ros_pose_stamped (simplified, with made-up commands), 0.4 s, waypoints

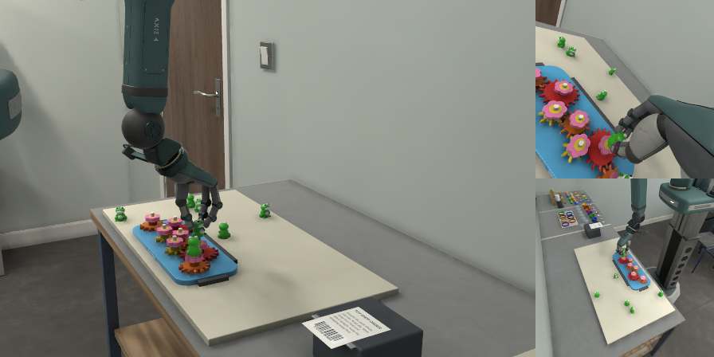R 455 149 103, 0 0 -100, 95 32 0, 14, tips 15 30 124, 24 58 126, 6 60 125. Base. Camera 212 -945 503, 32 91 -27, 94 -34 0
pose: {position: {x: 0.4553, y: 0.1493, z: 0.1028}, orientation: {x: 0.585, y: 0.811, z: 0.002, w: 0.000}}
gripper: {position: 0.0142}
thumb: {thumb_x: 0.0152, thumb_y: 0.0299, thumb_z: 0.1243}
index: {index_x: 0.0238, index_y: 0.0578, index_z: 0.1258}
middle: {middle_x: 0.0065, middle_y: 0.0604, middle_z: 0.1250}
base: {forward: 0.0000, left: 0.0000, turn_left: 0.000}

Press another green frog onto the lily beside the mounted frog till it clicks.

pose: {position: {x: 0.4555, y: 0.1493, z: 0.1003}, orientation: {x: 0.584, y: 0.812, z: 0.002, w: -0.001}}
gripper: {position: 0.0003}
thumb: {thumb_x: 0.0170, thumb_y: 0.0415, thumb_z: 0.1214}
index: {index_x: 0.0232, index_y: 0.0522, index_z: 0.1241}
middle: {middle_x: 0.0063, middle_y: 0.0568, middle_z: 0.1238}
